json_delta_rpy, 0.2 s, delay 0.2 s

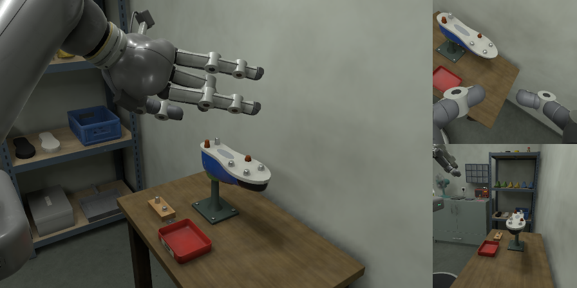R 441 -157 443, 76 5 -64, 37 -85 37, 40, tips 0 -38 163, 30 125 157, 0 25 160, -30 125 157. Camera 128 -648 644, 54 73 -41, 81 -59 0

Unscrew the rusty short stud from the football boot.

{"arm": {"position": {"x": 13.8, "y": 11.5, "z": -5.0}, "rotation": {"roll": -0.5, "pitch": 0.8, "yaw": -0.2}, "grip": 0.17, "thumb": {"thumb_x": 0.0, "thumb_y": 2.9, "thumb_z": 0.4}, "middle": {"middle_x": 0.0, "middle_y": -0.9, "middle_z": -0.1}}}
